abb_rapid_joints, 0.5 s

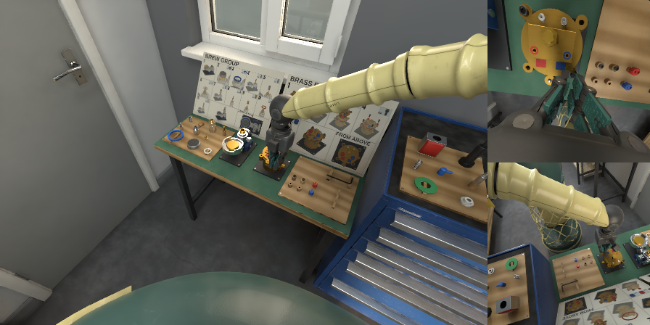R joints 112 -2 51 91 117 54 86, 686 198 840, -1 -1 -100, -18 -98 1, 9. Torso joints 626. Camera 120 37 1473, 60 31 -74, 46 -89 0
MoveAbsJ [111.9,-2.1,51.0,90.8,117.4,53.7,86.2], vmax, fine, tool0;
g_MoveTo 8.7;
Set_torso [625.7];

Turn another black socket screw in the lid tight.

MoveAbsJ [113.6,-4.2,48.7,89.9,121.2,51.5,104.8], vmax, fine, tool0;
g_MoveTo 0.4;
Set_torso [624.3];
